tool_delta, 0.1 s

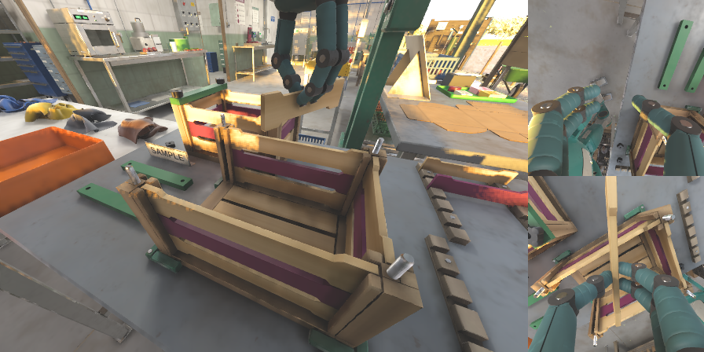R 55 59 264, 6 99 -9, 65 -11 -75, 1, tips 0 -11 144, 12 8 146, -12 8 146. L -344 42 75, 0 100 0, 28 0 96, 39, tips 0 29 145, 12 -27 146, -12 -28 147. Base. Head -5 38. Camera 294, 0 62 79, 100 0 0

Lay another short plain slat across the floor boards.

R453470497500502483499t500528482i500478488m500477488 L500500500500500500501t500500500i500500500m500500500 B500500500 E500500
